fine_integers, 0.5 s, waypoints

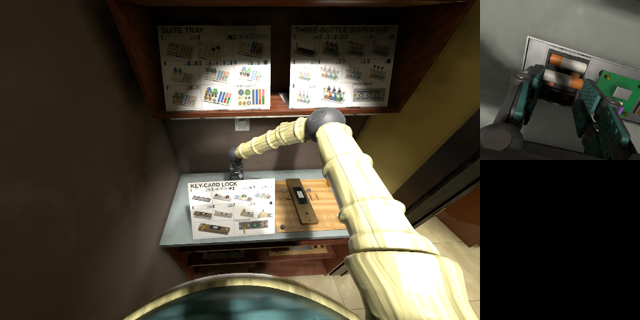R 829 -16 57, 0 0 -100, 0 100 0, 49. Base. Camera 135 -5 844, 76 -3 -65, -5 -100 0
82940,-1587,5724,-2,31385,-16,4878,0,0,0

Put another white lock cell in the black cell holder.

82904,-1586,4467,-7,31387,-18,4044,17,1,1
